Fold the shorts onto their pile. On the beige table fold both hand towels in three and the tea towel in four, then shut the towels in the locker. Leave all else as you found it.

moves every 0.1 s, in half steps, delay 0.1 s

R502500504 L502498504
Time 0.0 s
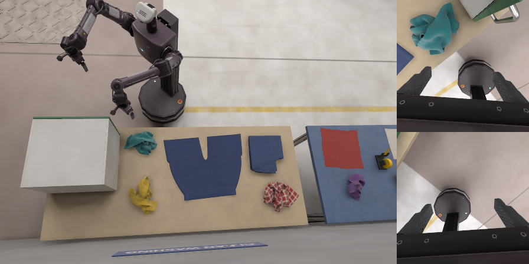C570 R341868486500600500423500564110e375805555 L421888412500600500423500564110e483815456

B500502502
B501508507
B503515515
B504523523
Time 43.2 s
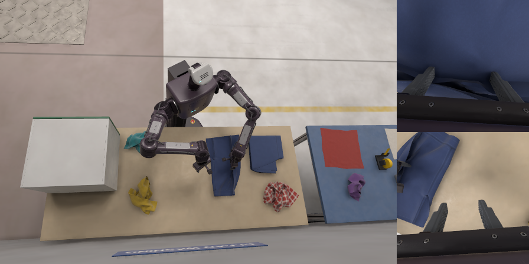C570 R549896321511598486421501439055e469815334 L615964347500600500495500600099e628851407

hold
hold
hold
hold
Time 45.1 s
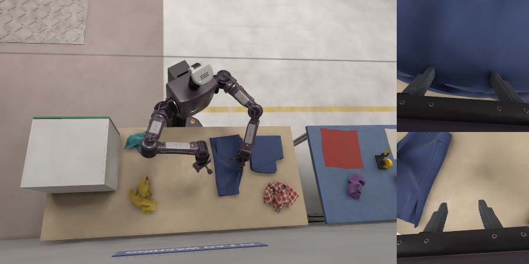C570 R549896321511598486421501439055e469815334 L628963348500600500495500600099e632851410

L529498505
L510498503
hold
hold
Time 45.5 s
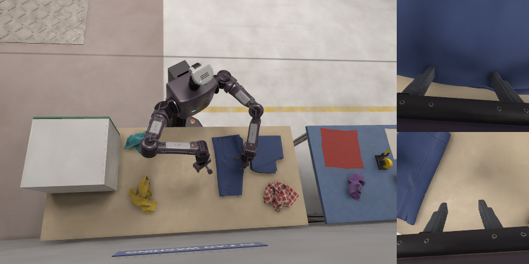C570 R549896321511598486421500439055e469815334 L635963348500600500495500600099e633852412

hold
hold
hold
L498496502
L498474502
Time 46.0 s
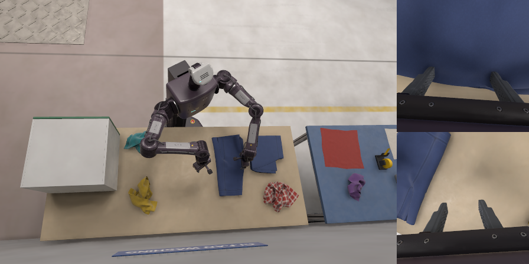C570 R549896321511598486421500439055e469815334 L635963348500600500495500600099e633852412

L496454500
L490460499
L480476498
L461488494
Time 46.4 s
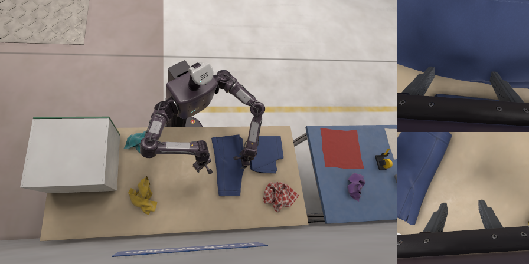C570 R549896321511598486421500439055e469815334 L633956348500600500495500600099e634848413

L441496490
L426500487
L422500485
L437500488
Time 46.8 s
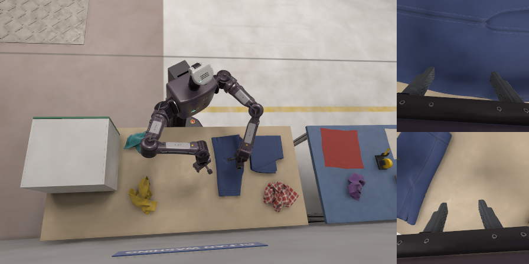C570 R549896321511598486421500439055e469815334 L620955344500600500495500600099e631848410

L457502492
L477512494
L490524497
L496534498
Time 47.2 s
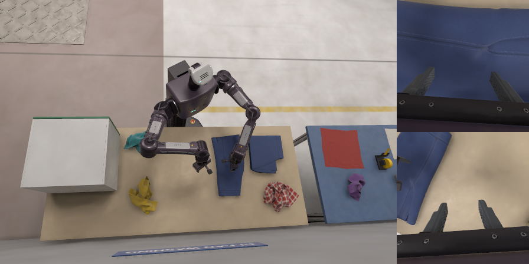C570 R549896321511598486421501439055e469815334 L612957342500600500495500600099e627850406

L498536500
L494526501e483516490
L490514499e483508488
L486506501
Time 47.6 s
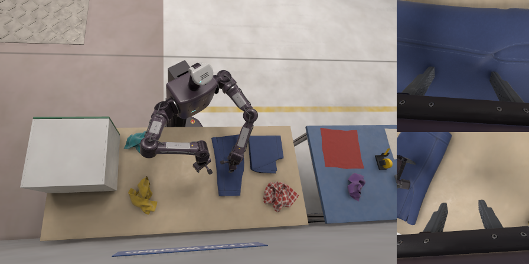C570 R549896321511598486421500439055e469815334 L611964341500600501495499600099e624855404

L480502502
L476498502
L474498502
L474498502
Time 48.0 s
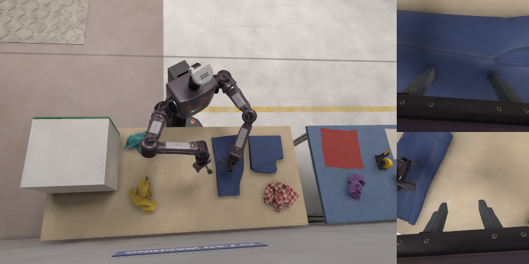C570 R549896321511598486421501439055e469815334 L606964341500600500495500600099e622855402

L472500503
L468500503
L466498503
L464498501
